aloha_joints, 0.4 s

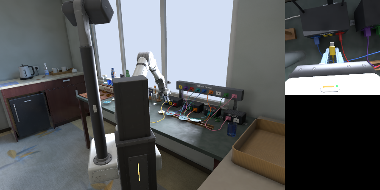R joints 35 45 84 -19 32 43, 608 -425 79, 17 -33 -93, -89 -46 0, 19. Torso joints 430. Base. Camera -815 88 615, 93 -19 -30, -22 -97 -6
[0.603, 0.790, 1.474, -0.339, 0.565, 0.749, 0.17, 0.430, 0.000, 0.000, 0.000]

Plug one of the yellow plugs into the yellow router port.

[0.604, 0.858, 1.463, -0.334, 0.490, 0.683, 0.08, 0.430, 0.000, 0.000, 0.000]
